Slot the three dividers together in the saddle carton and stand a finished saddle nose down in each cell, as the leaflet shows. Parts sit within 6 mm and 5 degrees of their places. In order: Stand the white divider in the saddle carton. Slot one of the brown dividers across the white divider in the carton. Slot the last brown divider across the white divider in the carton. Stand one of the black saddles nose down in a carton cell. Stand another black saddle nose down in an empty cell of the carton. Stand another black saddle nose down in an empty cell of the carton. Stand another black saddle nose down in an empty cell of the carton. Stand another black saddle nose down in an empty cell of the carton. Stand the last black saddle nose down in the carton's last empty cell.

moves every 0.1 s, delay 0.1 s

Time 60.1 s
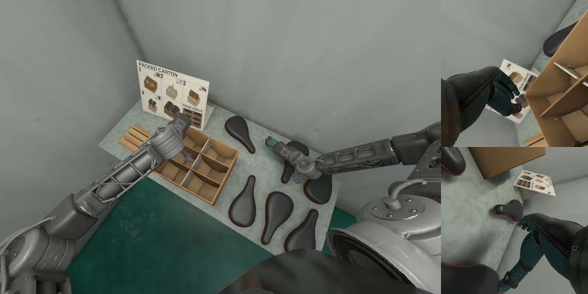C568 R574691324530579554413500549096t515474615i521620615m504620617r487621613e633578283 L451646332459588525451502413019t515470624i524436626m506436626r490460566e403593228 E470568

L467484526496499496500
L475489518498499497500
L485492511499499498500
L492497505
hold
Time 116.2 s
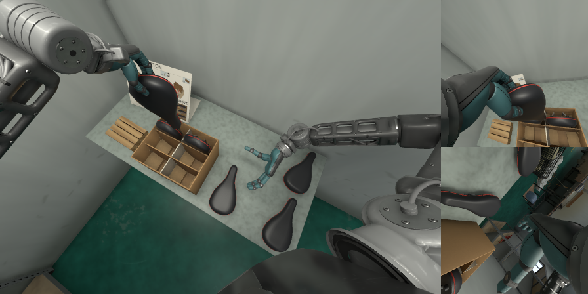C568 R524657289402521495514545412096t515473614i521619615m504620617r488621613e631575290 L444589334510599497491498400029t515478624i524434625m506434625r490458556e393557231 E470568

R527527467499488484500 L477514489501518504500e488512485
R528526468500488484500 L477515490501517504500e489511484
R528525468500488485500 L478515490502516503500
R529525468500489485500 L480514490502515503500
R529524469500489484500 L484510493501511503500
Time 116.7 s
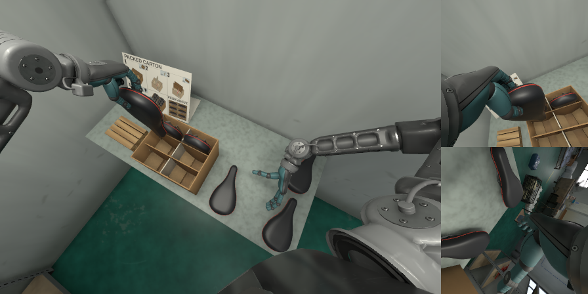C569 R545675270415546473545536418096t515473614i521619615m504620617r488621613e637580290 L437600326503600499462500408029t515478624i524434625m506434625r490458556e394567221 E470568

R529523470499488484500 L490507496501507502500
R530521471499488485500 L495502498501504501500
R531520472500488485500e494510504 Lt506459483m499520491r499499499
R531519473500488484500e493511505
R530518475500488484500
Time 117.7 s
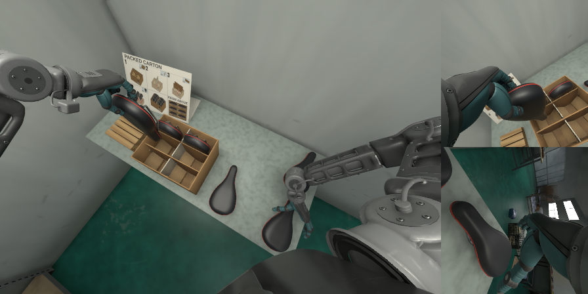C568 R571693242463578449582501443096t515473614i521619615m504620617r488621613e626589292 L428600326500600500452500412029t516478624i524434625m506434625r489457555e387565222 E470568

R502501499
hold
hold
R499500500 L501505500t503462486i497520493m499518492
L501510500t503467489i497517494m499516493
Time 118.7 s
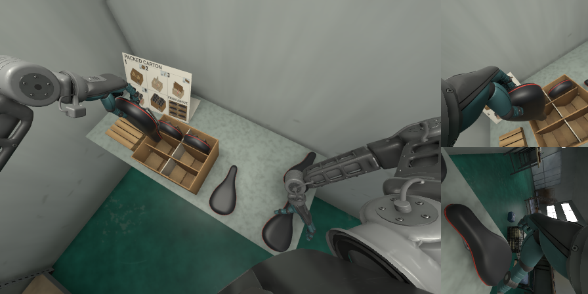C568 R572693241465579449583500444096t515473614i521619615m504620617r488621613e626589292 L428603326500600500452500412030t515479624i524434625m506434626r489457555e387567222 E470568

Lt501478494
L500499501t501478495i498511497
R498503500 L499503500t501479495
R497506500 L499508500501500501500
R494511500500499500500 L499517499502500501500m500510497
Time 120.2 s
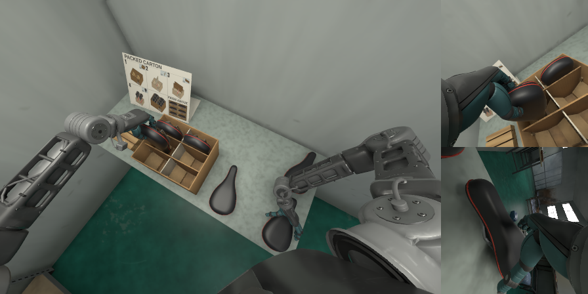C568 R566712238466579449583500445096t515473614i521619615m504620617r488621613e616606293 L428645326499600503451502413030t515479624i523434626m506434626r489457555e388585220 E470568

R499506499 L499529500
R500503500 L500518501
R500502500 L500510501
L500504501
L500502500
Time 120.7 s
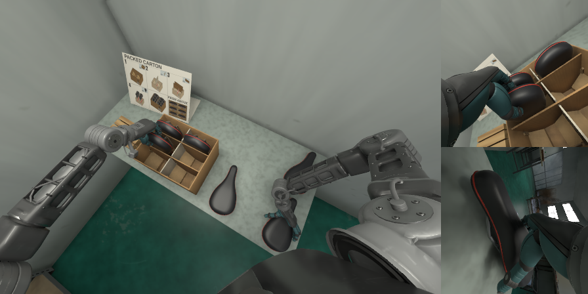C568 R566715237466579449583500445096t515473614i521619615m504620617r488621613e615607292 L428657326499600503451502413030t515479624i523434626m506434626r489457555e390590221 E470568

hold
hold
hold
hold
hold
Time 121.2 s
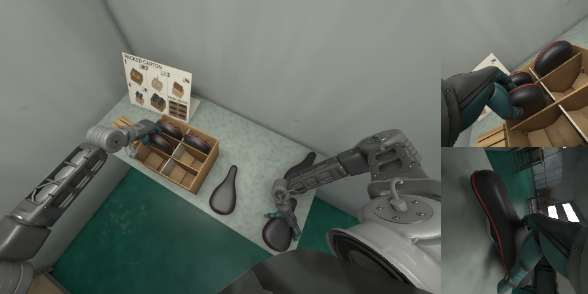C568 R566715237466579449583500445096t515473614i521619615m504620617r488621613e615607292 L428658326499600503451502413030t515479624i523434626m506434626r489457555e390590221 E470568

L499498500
hold
hold
hold
Rt500507505i500489507m500488507r500487508 L500501499501500500500
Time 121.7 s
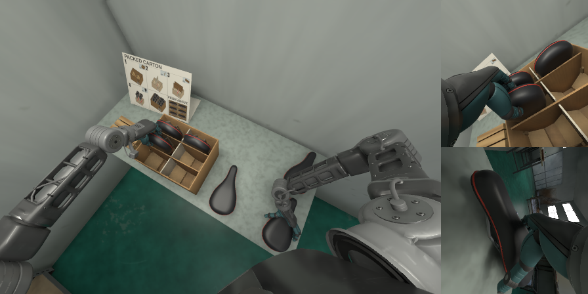C568 R566715237466579449583500445096t515473614i521619615m504620617r488621613e615607292 L428657326499600503451502413030t515479624i523434626m506434626r489457555e390590220 E470568

Rt500512507 L501504498502500500500
Ri500489507m500491505r500487507 L501507497503501500500t500480495i499510497
Rt500507504i500489505m500504497r500487503 L501508498503501500500
R498501501t500500501i501500500m500499500r501500500 L500507499
Rt500508501i500492502m500495502r501500500 L500506500
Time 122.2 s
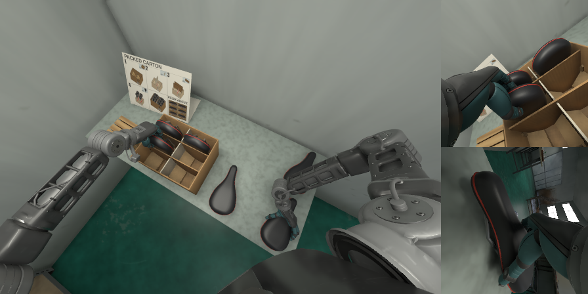C568 R566714237466579448583500445096t515481620i521608623m504614621r487606621e615607292 L428661325499600507451505413030t514479624i523434626m506434626r489457555e390592219 E470568

Rt501526505i500486503m500487504r500501500
Rt503536504i499479504m500486502r500495501
Rr500494502
Rt501538503i499477505m500484503
Rt500538503r500490502 L499500500t501485497i499508498m500508497
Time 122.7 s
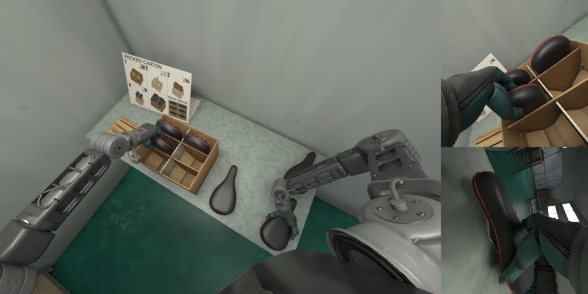C568 R566715237466579449583500445096t516485621i521605623m504609623r487607621e615607292 L428662325499600507451505413030t514479624i523434626m506434626r489457555e390592219 E470568

Rr500494502 Lt500495499i500503499m500503499
Rr501492502 L499500500t500501500i500499500m500499500
L500500500t500503500i500496500m500497500
Lt500504500i500495500m500495500
Lt501515500i500482500m500481499r500502504
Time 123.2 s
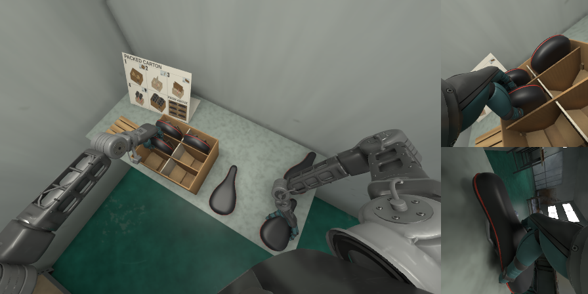C568 R566714237466579449583500445096t515485622i521605624m504609624r487607621e615607292 L428662325499600507451506413035t514482625i523432626m507432626r489457555e390592219 E470568

L499498500t501519500i500478500m500477499r501503506
L499493500t501513499m500483499r501503507
R499501501500500499500 L499486500t500504499i500492499r500501506
Ri499475505r501493502 L500476500t500499500r500500505
L500468500500499500500e494484499
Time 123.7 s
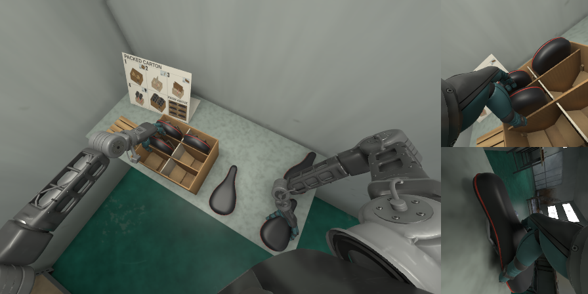C568 R566714237466579448583500445096t516487622i521607623m503610624r487608621e615607292 L428658325499600507451505413074t515498624i524409625m507409625r490460564e389590218 E470568

R499496500 L503468499499496499500
R498489500 L508472498498493497500
R499477500t497536502r501492502 L514480497496489496500
R500468501500500500500 L518487497495485495500
R498464504500502502500t495536501m501483502r501492502 L521491496494483494500
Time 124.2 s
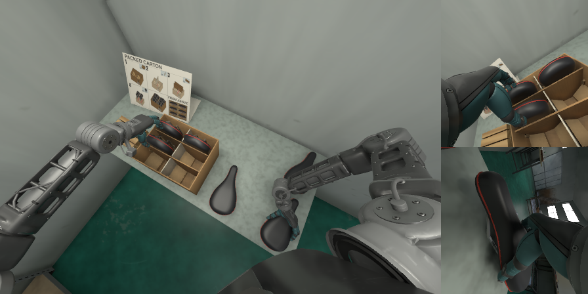C568 R566708237466579449583500445096t518487623i521607623m504610624r487607621e618602293 L433644324502600503462504407073t515497625i524409625m507409625r490460566e387584218 E470568

R494466509499504504500 L522493495494483494500
R488472518498507507500t494535501i500473506 L522493496494483494500
R482478525498510510500 L522493496493482494500e504496509
R478482530498513513500 L521493495493482494500
R477483532498514514500 L521493495494482494500
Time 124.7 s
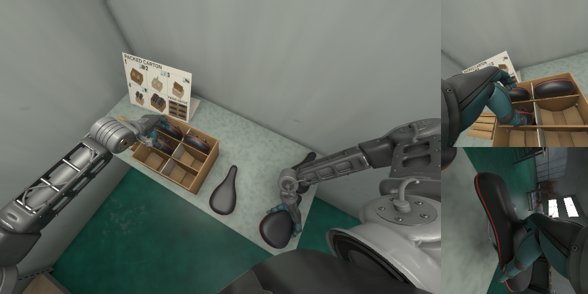C568 R559693246451573452575508435096t517487623i522609623m504610624r488608621e625590292 L444641321513599494494494400073t515497625i524409625m507409625r490460566e389583222 E470568

R477484532498514514500 L522493495494482494500
R477484532498514513500 L522493495494482494500
R477485532498514513500 L521493495494482494500
R476485532498514514500 L521493495493482494500
R476485532498513514500t494535501i498472506r501491502 L521492495493483494500
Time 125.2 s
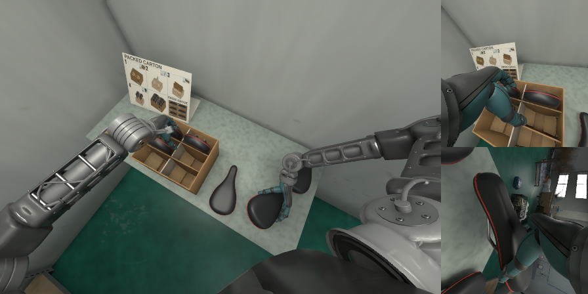C568 R546684263424556466552521417096t516487622i522609623m505610624r488608621e628584292 L456637318527596489525482405073t515497625i524409625m507409625r490460566e393584228 E470568

R476485532498513514500 L521493495494483494500
R476484531498514514500 L521493494494482495500e509498512
R476484531498514514500 L522493494494482495500e510498513
R476485532498514513500t495534501i498472506 L521493495494482494500e511499513
R475485531498514513500 L521493495494482494500
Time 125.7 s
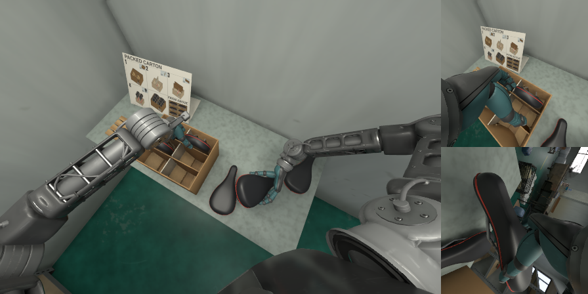C568 R532676281407534486524528407096t516487622i522608623m505610624r488608621e628585292 L468633315540591490552468420073t515497625i524409625m507409625r490460566e398584234 E470568

R474485531498514514500 L521493494493483494500
R475485531498514514500 L522494494493483494500
R474484531498514514500e493509505 L521493494494482494500
R474485530498514513500 L521493494494482494500
R475485530498513513500 L521493494494483495500
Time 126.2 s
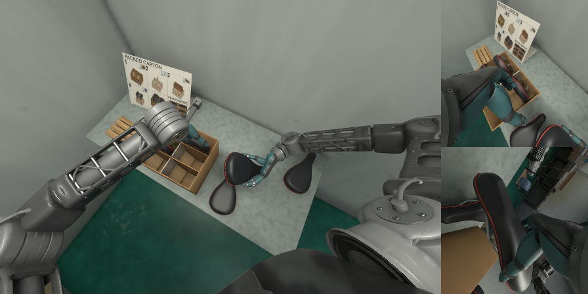C568 R517666300401508513490526404096t516487622i522609623m505610624r488608621e624590294 L480628311553584495571452448073t515497625i524409625m507409625r490460566e405586240 E470568

R478486527498512512500 L519494495494485495500
R483489520498509509500 L515496496496489496500
R488494513499506506500 L509497497497492497500
R494497506500503503500 L504498498
hold
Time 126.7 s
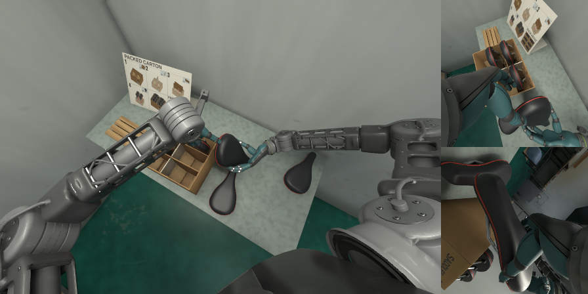C568 R509661310404494526473520406096t516487622i522609623m505610624r488608621e622595294 L487626310559581500576445466073t515497625i524409625m507409625r490460566e409588243 E470568

hold
hold
L497501502501502501500t500496500i500506500m500505500
R500499501 L493502503502505502500
L487504504504510503500t500496500i500506500m500505500
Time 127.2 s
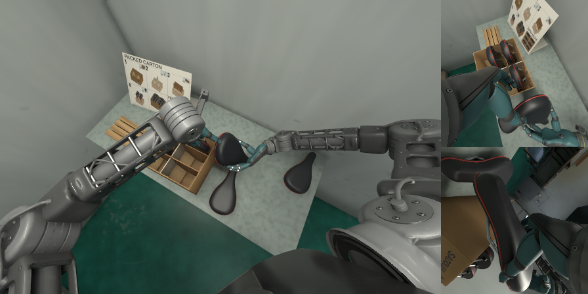C568 R509661310404494527473521406096t516487622i522609623m505610624r488608621e622595294 L486626310558582499575446462067t515495625i524414625m507413625r490460566e409587243 E470568

L482505505505514504500t500496500i500503500m500504500e487494491
L479506506506517505500t500496500
Rt496533502r501490502 L478506507506518505500t500498500i500502500
L479507506506518505500t500492499i500505500m499504499r500500498
Ri497470506 L479507506507517505500t500498500i500502500m500502500r501500500
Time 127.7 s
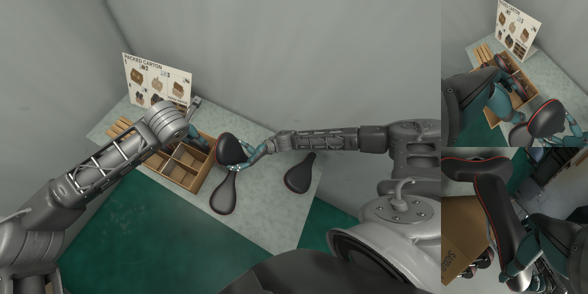C568 R509661311404494527473521406096t516487622i522609623m505610624r488607621e622595294 L475630313549587492564457436057t515490624i524418625m507417625r490460566e402586237 E470568

L478507506507517506500t499500500i500499500m500499500r500500501
L478507506506518506500t500503500r500500501
L478506507506518505500
L478506506506518505500
L478507505507517505500e489495488
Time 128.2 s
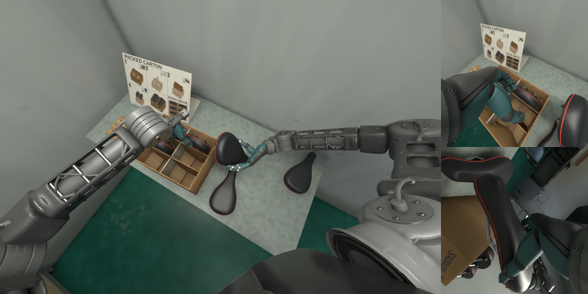C568 R509661311404494527473521406096t516486622i521607624m504609624r488607621e622595294 L463634316537592488543472414058t515490624i524417625m507417625r490460566e396585231 E470568

L479507505507517505500e490496488
L478506506506518506500
L478507506506518506500
L479507506506518505500
L478507505506517505500
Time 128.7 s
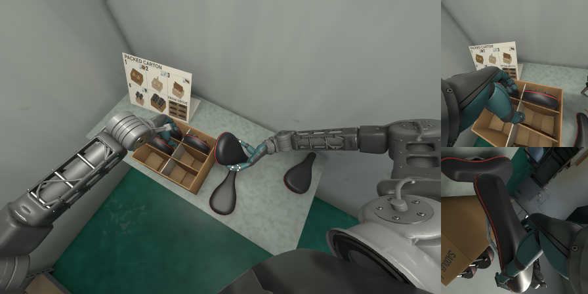C568 R509661310404494527473521406096t516486622i521607624m504609624r488607621e622595294 L451638319524596489514485402058t515490624i524417625m507417625r490460566e391584225 E470568

L478507505507517505500
L478507505507518505500
L479507505506518506500
L479507506506518506500
L479507506506518505500
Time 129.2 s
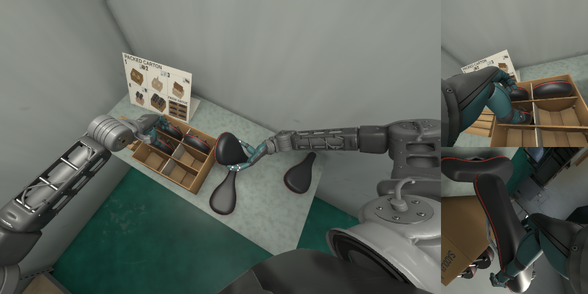C568 R509661311404494527473521406096t516486622i521607624m504609624r488607621e622595294 L439642323511599495479498402058t515490624i524417625m507417625r490460566e388585220 E470568

L478507505507517505500
Rt495534502m501484502r502490502 L478507504507517505500
L481506504506516505500e498500497
L486505503504512504500
L491503502502507503500
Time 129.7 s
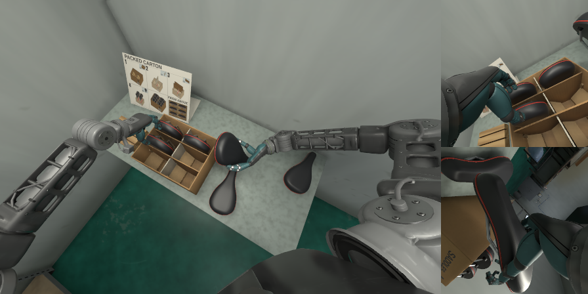C568 R509661311404494527473521406096t515486622i521607624m504609624r488607621e622595294 L429645325503600503456505411058t515490624i524417625m507417625r490460566e387586218 E470568

L495501501501503501500
L498501501501502501500
hold
hold
hold
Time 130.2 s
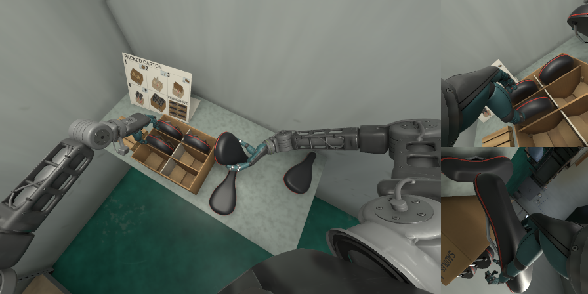C568 R509661311404494527473521406096t515486622i521607624m504609625r488607621e622595294 L428645325502600505452505412058t515490624i524417625m507417625r490460566e387586218 E470568

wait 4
L501506500
Rt496533502i498472505m501485501r501489503 L501512500
L500521500499500499500
L499525500
L500527500
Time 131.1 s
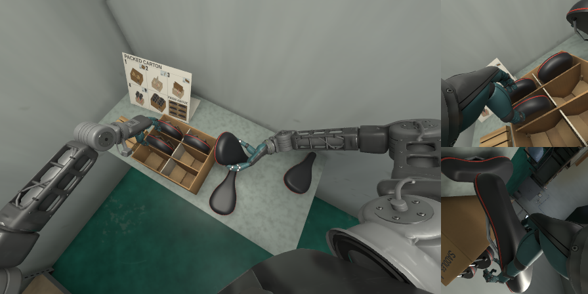C568 R509661311404494527473521406096t516486622i521606624m505609624r488607622e622595294 L428652325503600504452505412058t515490624i524417625m507417625r490460566e389590218 E470568

L500524500
L500522500
L500520501
L500516500e503503503
L500510500e502502503
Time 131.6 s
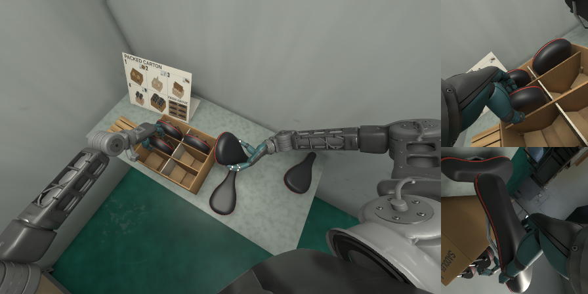C568 R509661311404494527473521406096t516486622i521606624m505609624r488607622e622595294 L428664325503600504452505412058t515490624i524417625m507417625r490460566e391594219 E470568

L499505500e501501501
hold
hold
hold
L500500500t500494500i500505500m500505500
L499499501499500501500
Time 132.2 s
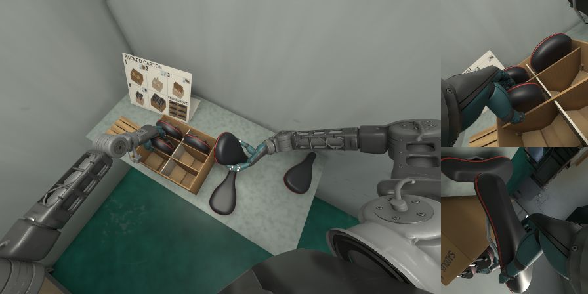C568 R509661311404494527473521406096t516486622i521606624m505609624r488607622e622595294 L428666325503600504452505412056t515489624i524418625m507417625r490460566e391595219 E470568

Li500505500m500505500
L500498501t500496500i500505500m500505500
Lt500496500i500505500m500505500
L500498500i500505500m500505500
Lt500496500i500504500m500505500
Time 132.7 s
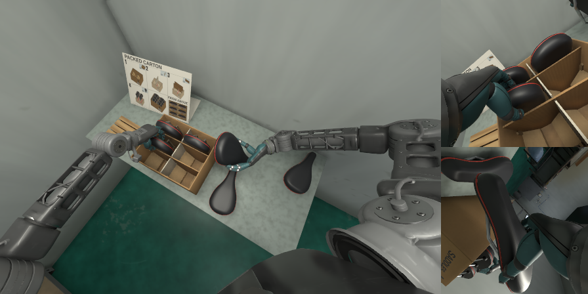C568 R509661310404494527473521406096t516486622i521606624m505609624r488607622e622595294 L428665325502600503452504412041t515482624i524426625m506426625r490460566e391594220 E470568

L500498501t500496500i500504500m500505500
L500498501t500496500i500504500m500505500
L500498500t500496500i500504500m500505500
L500498500t500501500i500504500m500505500
L500497500t500498500i500501500m500501500
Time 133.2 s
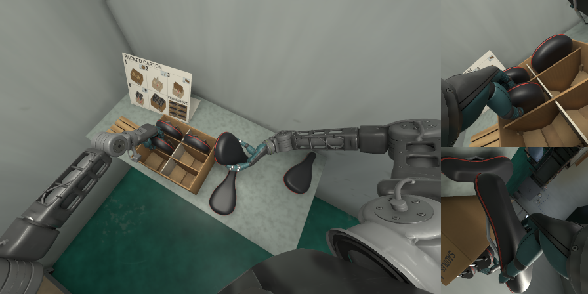C568 R509661310404494527473521406096t516486622i521606624m505609624r488607622e622595294 L428664325502600503452504412033t515480625i524431625m506432626r490460566e391594220 E470568

Lt500491499i500502500m500502499r500500499
L500497501t501484497i499503499m500503498r500500497
L500497500t501484496i499505498m499506497
L500496500t501484496i499509498m499509497r500500497
Lt501486497r500500497
